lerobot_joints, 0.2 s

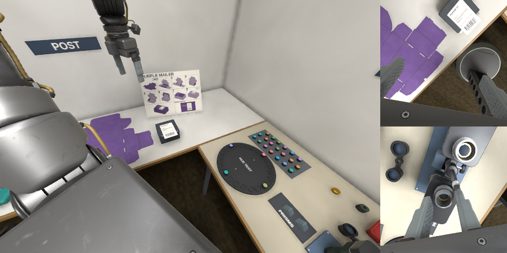R joints 128 55 -124 136 -73 13 -110, 383 -352 1040, 0 0 -100, -99 -11 0, 33. L joints -3 142 2 102 -73 50 112, 372 528 1269, 0 0 -100, 0 -100 0, 110. Torso joints 765. Base. Head 37 44. Camera 116 49 1465, 58 44 -69, 60 -80 0
{"right_j1.pos": 127.5, "right_j2.pos": 54.9, "right_j3.pos": -124.4, "right_j4.pos": 135.7, "right_j5.pos": -73.3, "right_j6.pos": 12.7, "right_j7.pos": -110.1, "right_grip.pos": 30, "left_j1.pos": -2.9, "left_j2.pos": 142.1, "left_j3.pos": 2.2, "left_j4.pos": 101.9, "left_j5.pos": -73.0, "left_j6.pos": 50.0, "left_j7.pos": 112.4, "left_grip.pos": 100, "t1.pos": 764.7, "forward.pos": 0.0, "left.pos": 0.0, "turn_left.pos": 0.0, "pan.pos": 37.1, "tilt.pos": 43.8}

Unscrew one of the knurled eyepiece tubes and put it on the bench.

{"right_j1.pos": 127.3, "right_j2.pos": 55.0, "right_j3.pos": -124.4, "right_j4.pos": 135.6, "right_j5.pos": -73.3, "right_j6.pos": 12.4, "right_j7.pos": -78.2, "right_grip.pos": 30, "left_j1.pos": -3.0, "left_j2.pos": 142.2, "left_j3.pos": 2.3, "left_j4.pos": 101.7, "left_j5.pos": -73.0, "left_j6.pos": 50.1, "left_j7.pos": 112.3, "left_grip.pos": 100, "t1.pos": 763.5, "forward.pos": 0.0, "left.pos": 0.0, "turn_left.pos": 0.0, "pan.pos": 37.1, "tilt.pos": 43.8}
